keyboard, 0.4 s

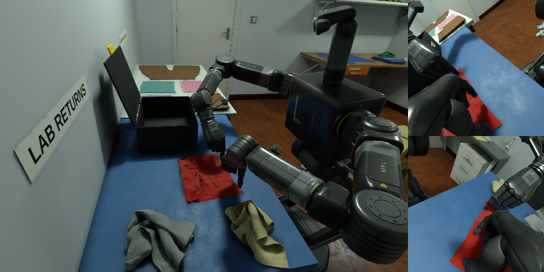R 85 527 725, 9 99 7, 45 2 -89, 34, tips 15 13 124, 15 81 126, 7 43 74, -10 40 66, -22 39 59. L 148 527 564, 11 99 0, 12 -2 -99, 36, tips 15 -12 125, 15 -81 126, 6 -44 74, -10 -40 66, -21 -39 60. Base. Camera 577, 3 53 84, 100 -5 0

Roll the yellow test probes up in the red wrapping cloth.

R> d1 f12 x1 L> f13 x3 thumb 0 -2 0 index -1 0 0 middle 0 1 -1 little 0 1 0
